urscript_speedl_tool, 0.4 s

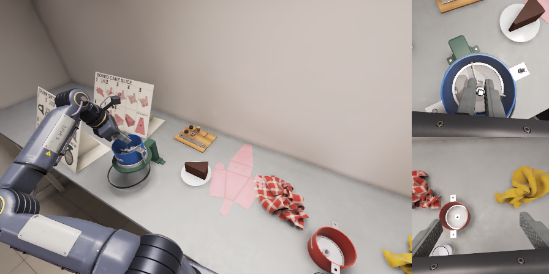R 495 367 121, 21 87 46, 91 0 -42, 110. L -307 494 537, 38 89 24, 52 0 -85, 11. Base. Head 35 42. Camera 723, 0 67 74, 100 0 0

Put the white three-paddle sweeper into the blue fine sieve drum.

speedl(in_tool([0.000, 0.000, 0.000, 0.00, 0.00, 0.00]), a=5) # right
rq_move(1) # right
speedl(in_tool([-0.011, -0.001, 0.021, 0.00, 0.00, 0.00]), a=5) # left
rq_move(254) # left
set_base([0.000, 0.000, 0.000])
set_head([0.00, 0.00])
